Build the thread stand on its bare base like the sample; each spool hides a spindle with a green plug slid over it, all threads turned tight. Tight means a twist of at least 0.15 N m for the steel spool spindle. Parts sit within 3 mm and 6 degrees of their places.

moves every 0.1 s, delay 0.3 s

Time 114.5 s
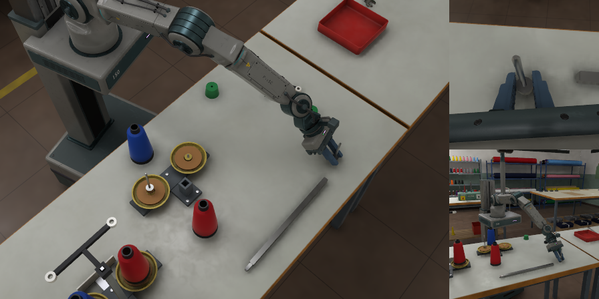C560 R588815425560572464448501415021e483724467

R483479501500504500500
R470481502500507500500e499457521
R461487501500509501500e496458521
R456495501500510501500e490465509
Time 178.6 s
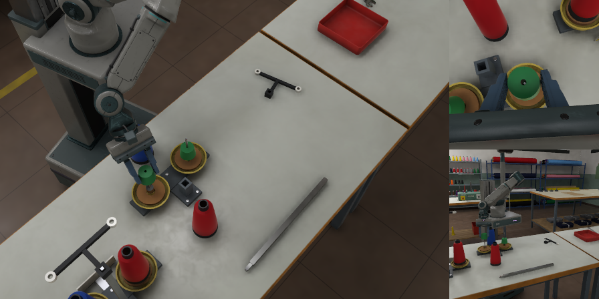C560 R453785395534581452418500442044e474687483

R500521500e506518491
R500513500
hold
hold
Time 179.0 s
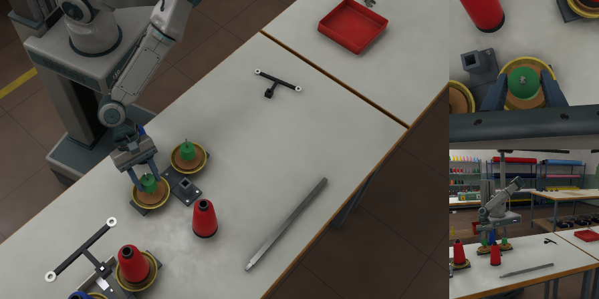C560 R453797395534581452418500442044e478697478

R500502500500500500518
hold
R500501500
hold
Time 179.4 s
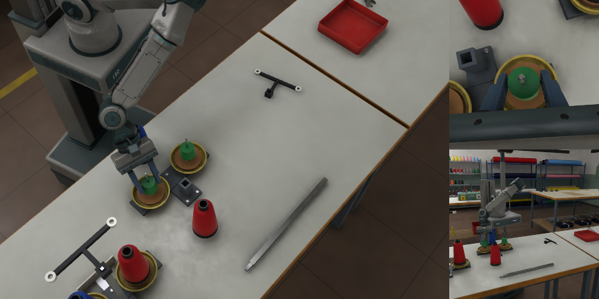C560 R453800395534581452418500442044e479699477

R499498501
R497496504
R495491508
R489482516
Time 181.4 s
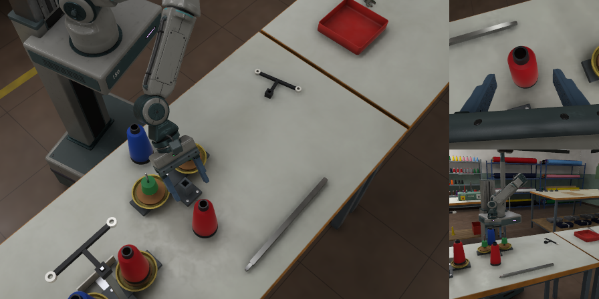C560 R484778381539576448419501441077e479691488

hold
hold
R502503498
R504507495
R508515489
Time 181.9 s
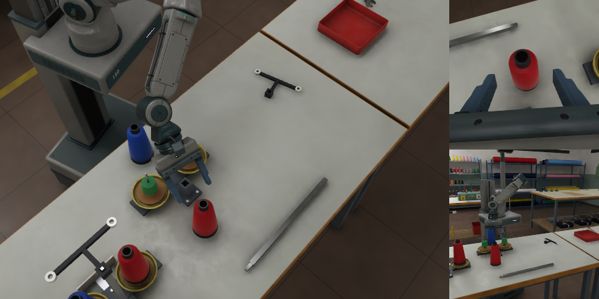C560 R485778381539575447419500441077e479691487

R511520485
R512522484e507524486
R511520486
R508515490
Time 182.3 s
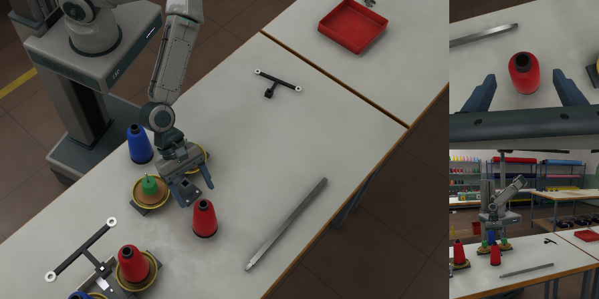C560 R487782378539575447419500441077e480694485

R505509493
hold
hold
hold
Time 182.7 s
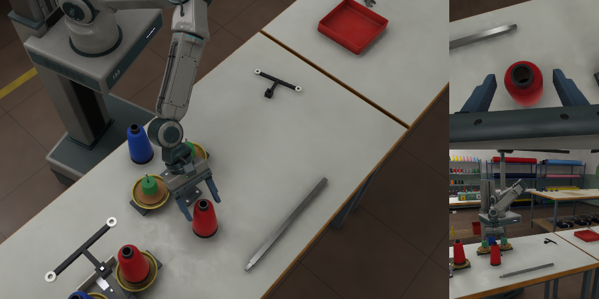C560 R491789373539576447419500441077e482702480

hold
R500500500
R500500500500500500460
R500500500500500500460
R500500500500500500460
R500500500500500500460
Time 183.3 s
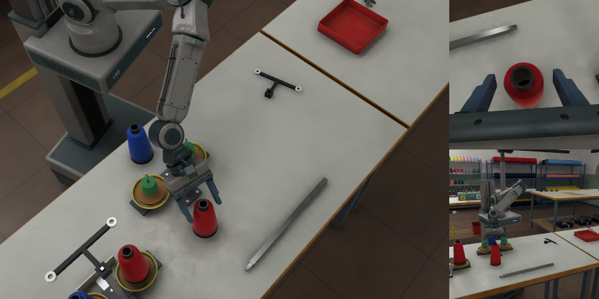C560 R491790372539575447419500441077e482703480

R500500500500500500490
R500500500500500500490
R500497500500500500490
R500491500
R499479503500499500500
R497467509500498500500e494477513
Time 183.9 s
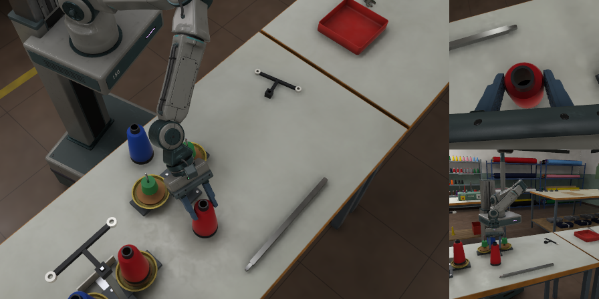C560 R491790372539575447419500441052e482703480

R495458519500496500500e491469520
R494454528499494500500e487462527
R492452534499493500500e482458530
R491453537500492499500e479458532
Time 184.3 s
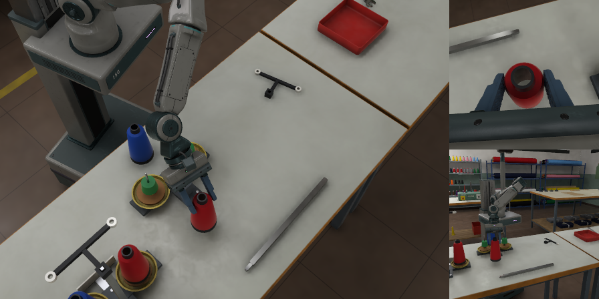C560 R491781375540576448420500440052e481698482

R491455539501492500500e476460534
R490459542500492500500e473461537
R489466547500492500500e470463540
R487475552500493500500e468466541
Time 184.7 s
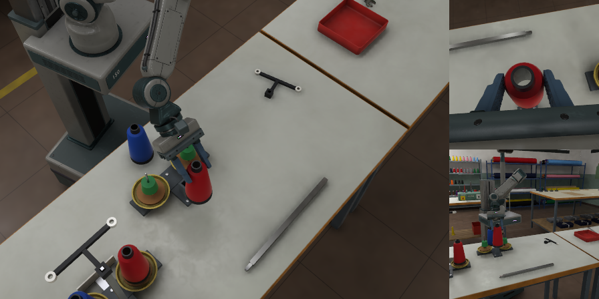C560 R488764386544575451426500433052e474682494

R486486554500494500500e467470541
R486495555500494500500e468475538
R489508545500495500500e478485526
R493520528e495497510
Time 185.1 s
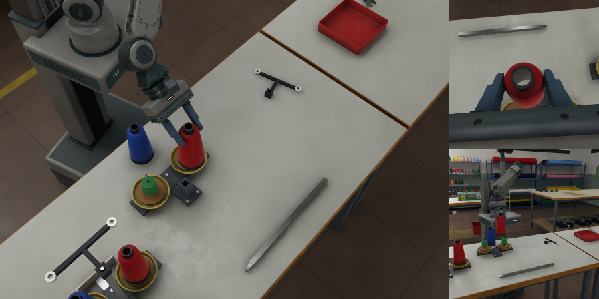C560 R483750407550575456434500425052e463667509

R497529512e510507496
R499531503e518512489
R500525501e518513488
R499518500e514511491
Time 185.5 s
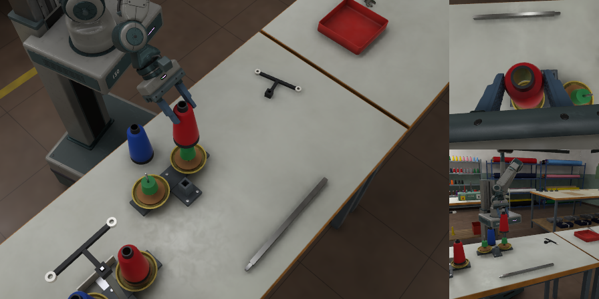C560 R479754423552575459438500422052e454660520

R500511500
hold
hold
hold
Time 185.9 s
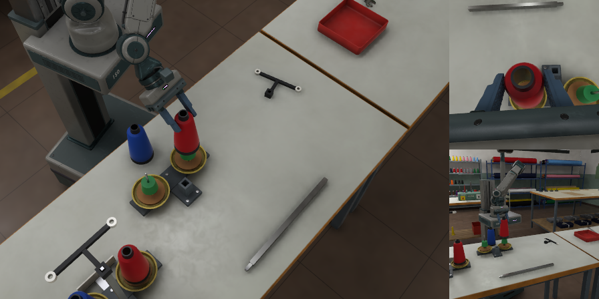C560 R479763423552575459438500422052e461665516

hold
R499505500
R499512501
R499522501
R500529501
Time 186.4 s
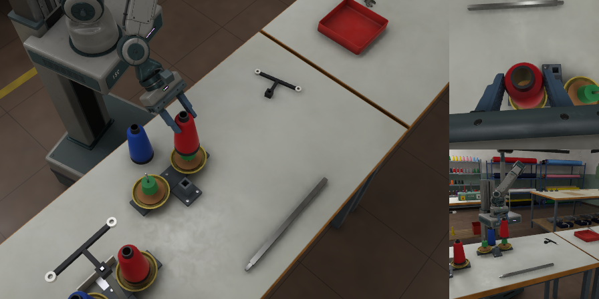C560 R479764423552575459438500422052e462666516

R499531500
R500528500
R499520500
R499513500e511513495
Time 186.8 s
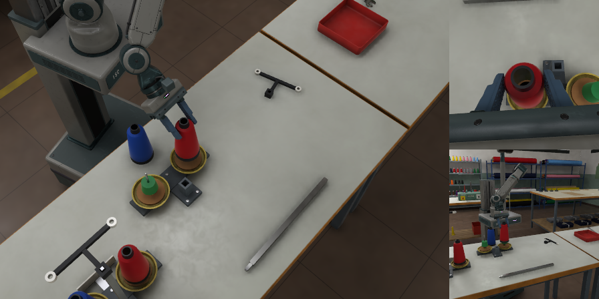C560 R479774423552575459438500422052e468671512

Re506507498
R500502501
hold
hold
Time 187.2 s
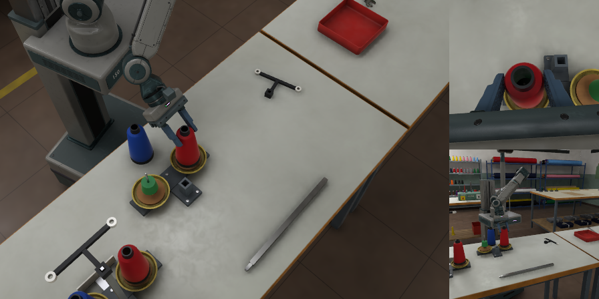C560 R479781423552575459438500422052e474678508

R500500500
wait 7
R500500500500500500518
hold
hold
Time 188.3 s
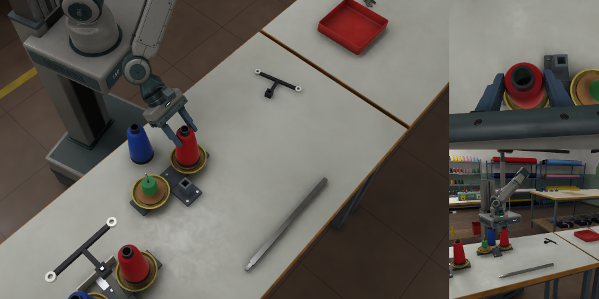C560 R479781423552575459438500422052e475679508

hold
R499499500
R496496503
R492492507
R485482513
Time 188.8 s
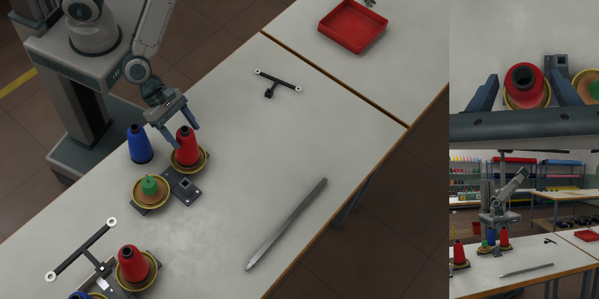C560 R479781423552575459438500422070e475679508

R476475517500498501500
R465472517501494501500e465468506
R456476514502490502504e464471493
R451486508502486503500e469479475
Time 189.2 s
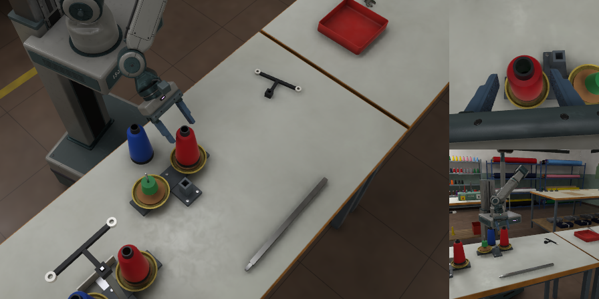C560 R474776427552575459438500422070e471675510

R448496504502483503503e477489460
R449509502503481504500
R452518503503482504500
R460521503502485504500
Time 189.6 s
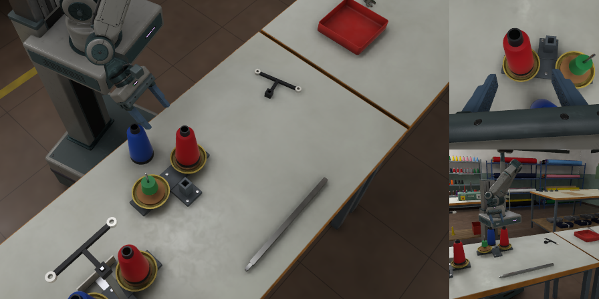C560 R457768432555577468450499413076e458663508

R469519502501488503500
R480514501501491502500
R488509501501495501503
R495504501
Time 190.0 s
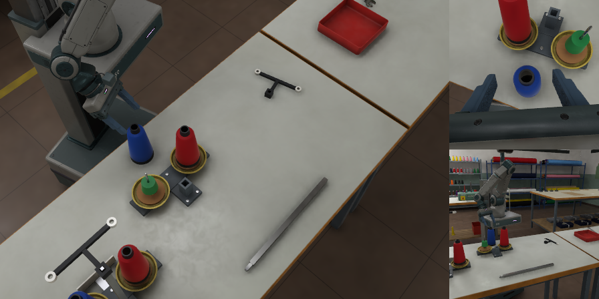C560 R439775433557580483472500404076e453665487

hold
R500500500500500500500
hold
hold
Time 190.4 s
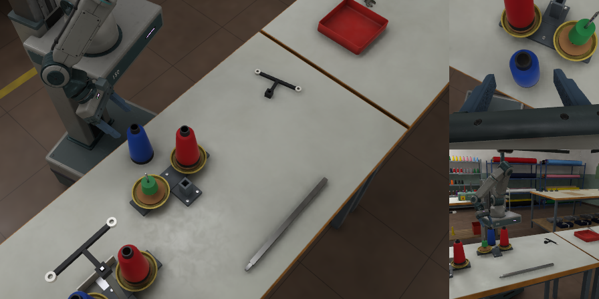C560 R434778434557581488478501403079e452669478

hold
R503504499e506505498
R506508498
R512515497
R515520496499500500500
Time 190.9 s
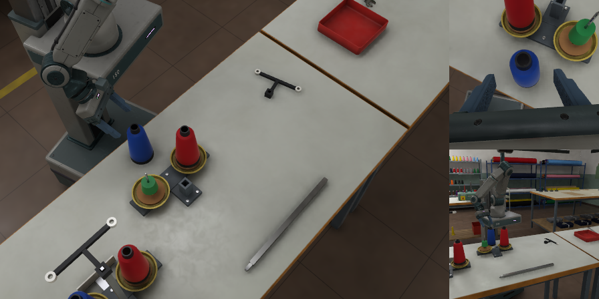C560 R434778434557581488478501402079e452669478

R516523497
R515521497
R511515498
R507509498
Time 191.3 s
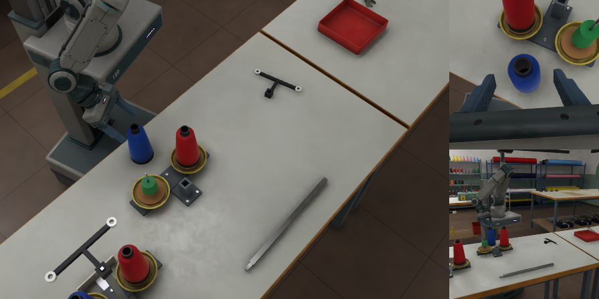C560 R438783432557581488478500402079e456673476

hold
R501501500
hold
hold
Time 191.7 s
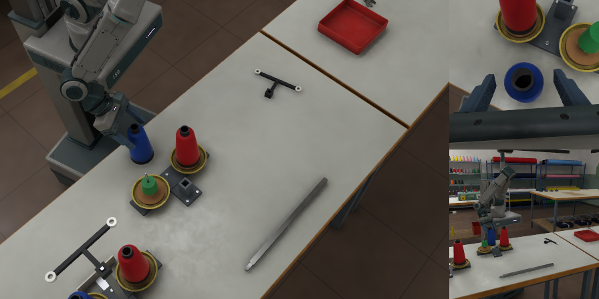C560 R443790431557581487478500402079e460678473

R500500500500500500460
R500500500500500500460
R500500500500500500460
R500500500500500500460
R500500500500500500490
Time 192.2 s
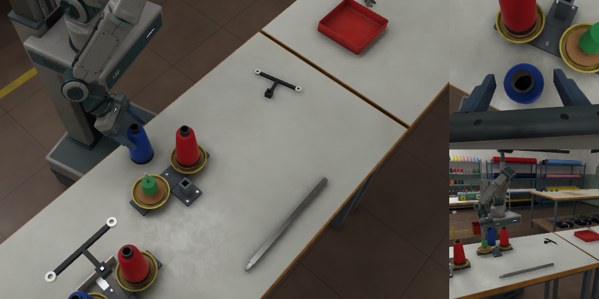C560 R443790431557581487478500402079e460678473

R500500500500500500490
R500497500500500500490
R500491500e500495506
R499481497500502500500e496487514
R497470492500504500500e489479520
R493461484500508499500e483474524
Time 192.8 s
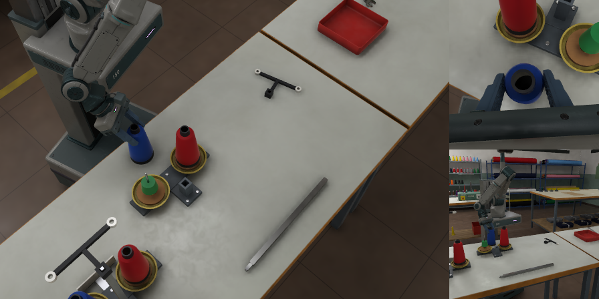C560 R443790431557581487478500402051e460678473

R488455476500512499500e482475524
R485454470500515500500e484479523
R485454467499516500500e487483521
R489455465499517500500e493488519
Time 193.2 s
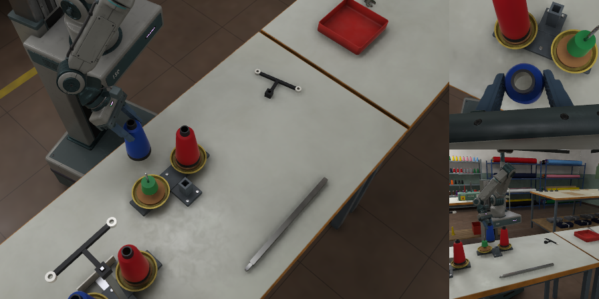C560 R442779428556581484473500404051e456671480

R495456463499518499500e499493517
R508462462500518500500
R524473463500518500500
R536486466500516500500
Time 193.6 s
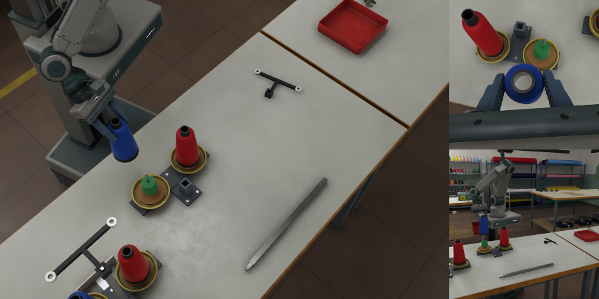C560 R436761416552581472452500412051e451663489

R541498472499513499500e528519506
R533510480499509499500
R520521490
R507527496500502500500
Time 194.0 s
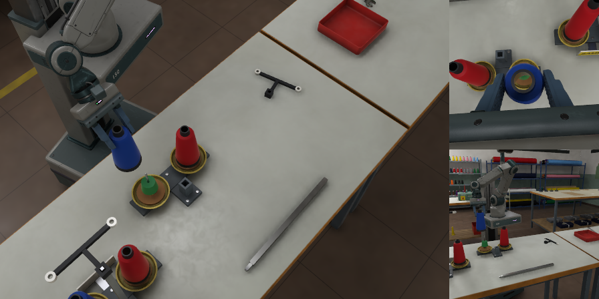C560 R442750402544581462435500424051e457666494

R501528499
R500525500
R500518501e506509492
R499510501
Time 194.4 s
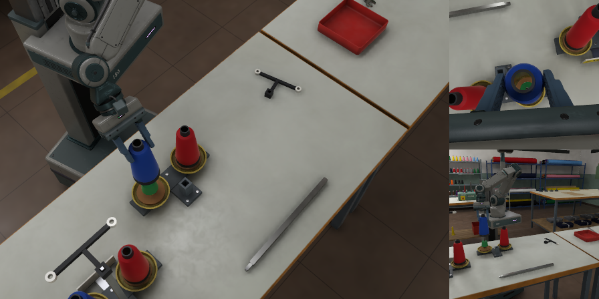C560 R453756395540581457427500432051e464672493

hold
hold
hold
R499506500
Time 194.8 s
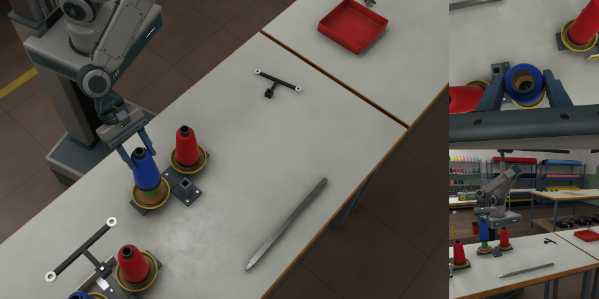C560 R453764395540581457426500432051e467675489

R499513501
R499523501
R499529501e509517486
R499532501e511520484
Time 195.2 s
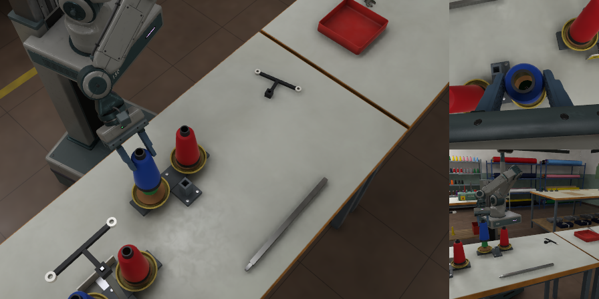C560 R453765395540581457427500432051e467676489

R499529500e509519486
R499520500
R499513500
hold
